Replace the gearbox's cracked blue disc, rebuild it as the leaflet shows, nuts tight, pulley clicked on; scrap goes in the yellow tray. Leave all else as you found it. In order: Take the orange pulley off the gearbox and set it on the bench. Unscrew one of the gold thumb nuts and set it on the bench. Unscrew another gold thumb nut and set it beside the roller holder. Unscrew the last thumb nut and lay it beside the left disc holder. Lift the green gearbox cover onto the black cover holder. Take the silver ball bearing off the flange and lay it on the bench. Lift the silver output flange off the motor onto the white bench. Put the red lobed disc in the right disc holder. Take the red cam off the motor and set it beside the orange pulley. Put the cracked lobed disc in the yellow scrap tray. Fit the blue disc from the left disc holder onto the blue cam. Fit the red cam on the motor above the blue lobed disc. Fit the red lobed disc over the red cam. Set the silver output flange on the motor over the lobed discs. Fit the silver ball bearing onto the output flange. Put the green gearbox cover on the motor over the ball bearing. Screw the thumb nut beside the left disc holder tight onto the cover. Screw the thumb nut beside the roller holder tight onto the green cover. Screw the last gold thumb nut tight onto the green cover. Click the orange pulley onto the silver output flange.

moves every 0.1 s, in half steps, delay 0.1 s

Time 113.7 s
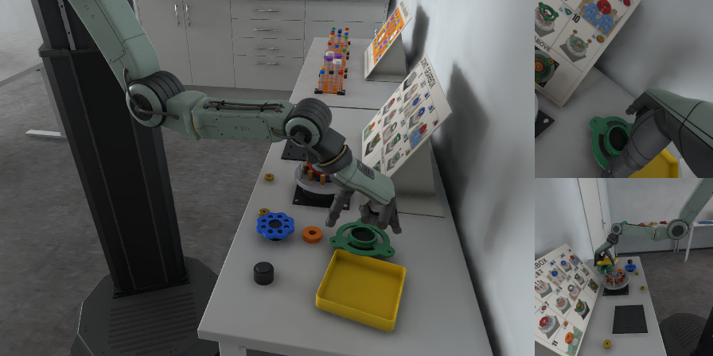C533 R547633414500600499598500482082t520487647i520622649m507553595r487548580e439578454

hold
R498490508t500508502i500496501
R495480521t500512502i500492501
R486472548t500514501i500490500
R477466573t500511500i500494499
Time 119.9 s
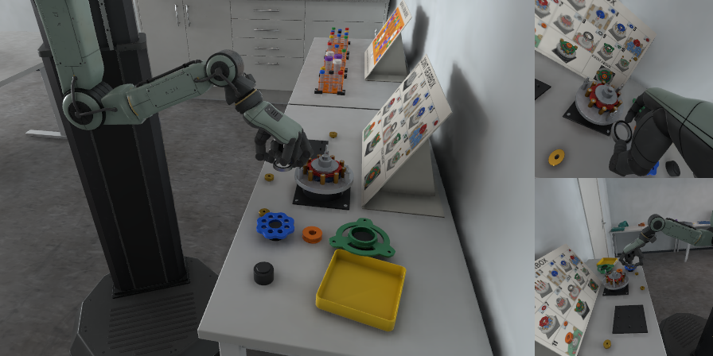C533 R504626457500600500592500461025t522526629i523586631m508554576r486551567e392590476

R475578492500506500500
R488562497
R494544499498502500500
R498530500
R500520500
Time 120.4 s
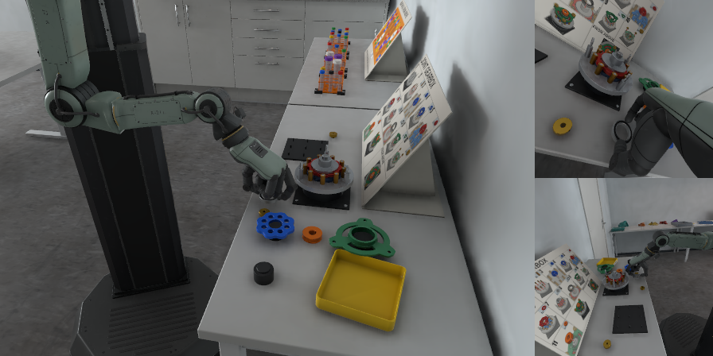C533 R497645454500600500590500456025t522526629i523586631m508554576r486551567e383589477

R500512500
hold
R500502500
hold
hold
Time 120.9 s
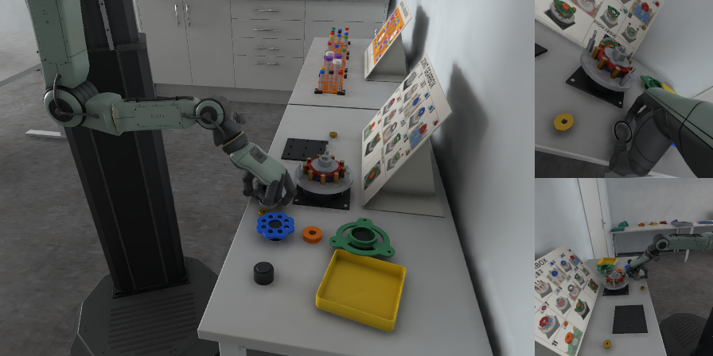C533 R497648454500600500590500456025t522526629i523586631m508554576r486551567e383589477

Rt499502499i500497499
R500500500t500499500i500499500
Ri500501500
hold
Rt500499500i500502500
R500498500t500498500i500503500m500499502r500499502
R500490500t500498500i500503500m500499506r500498506
